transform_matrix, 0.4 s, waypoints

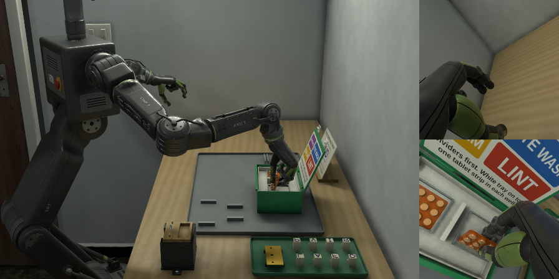R 417 -562 100, -27 20 -94, 72 -60 -33, 2, tips 15 38 125, 24 55 126, 6 56 126, -10 42 57, -22 41 52. L 480 176 176, 39 -14 -91, -86 30 -42, 58, tips 15 -10 124, 24 -83 125, 6 -83 125, -10 -40 66, -21 -39 60. Base. Camera -517 -1656 778, 50 79 -35, 84 -54 -2
right matrix: 0.636 0.724 -0.268 0.417 0.772 -0.603 0.201 -0.562 -0.016 -0.335 -0.942 0.100; gripper: 0.002; thumb: 0.015 0.038 0.125; index: 0.024 0.055 0.126; middle: 0.006 0.056 0.126; ring: -0.010 0.042 0.057; little: -0.022 0.041 0.052
left matrix: -0.336 -0.855 0.394 0.480 -0.942 0.304 -0.143 0.176 0.003 -0.419 -0.908 0.176; gripper: 0.058; thumb: 0.015 -0.010 0.124; index: 0.024 -0.083 0.125; middle: 0.006 -0.083 0.125; ring: -0.010 -0.040 0.066; little: -0.021 -0.039 0.060
base: 0.000 0.000 0.000

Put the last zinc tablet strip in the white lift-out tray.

right matrix: 0.636 0.732 -0.244 0.418 0.772 -0.610 0.180 -0.562 -0.017 -0.303 -0.953 0.100; gripper: 0.026; thumb: 0.014 0.020 0.124; index: 0.024 0.071 0.125; middle: 0.006 0.072 0.126; ring: -0.010 0.041 0.061; little: -0.022 0.041 0.054
left matrix: -0.336 -0.856 0.393 0.480 -0.942 0.304 -0.144 0.176 0.004 -0.418 -0.908 0.176; index: 0.024 -0.084 0.125; middle: 0.006 -0.084 0.125; little: -0.021 -0.039 0.059
